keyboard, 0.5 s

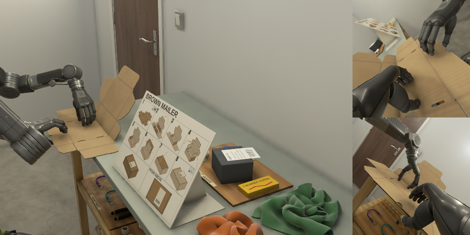R -508 742 1558, 39 82 42, 56 -57 60, 50, tips 15 14 124, 21 79 126, 4 79 125, -12 80 121, -27 82 110. L -428 734 1693, 1 100 0, -52 0 85, 51, tips 15 -14 125, 21 -79 125, 4 -79 125, -13 -80 122, -28 -82 109. Base. Camera 1571, 0 39 92, 100 1 0

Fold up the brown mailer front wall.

R> d31 r54 w15 x8 L> x15 thumb -1 -1 0 index -1 0 0
